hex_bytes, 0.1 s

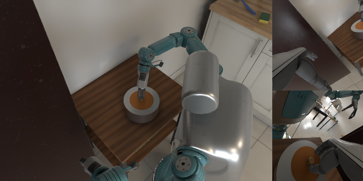R 38 967 728, -2 100 2, -26 1 -96, 41, tips 15 19 124, 24 74 125, 6 75 126. L -129 778 229, 0 100 0, 75 0 -66, 96, tips 15 12 123, 21 -106 124, 4 -106 125. Base. Camera 1116, 0 79 61, 100 0 0

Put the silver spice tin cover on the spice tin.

84472D75E8008008008FD800800800800800800800800800800800800800800800000800800800800800800800800800800800800
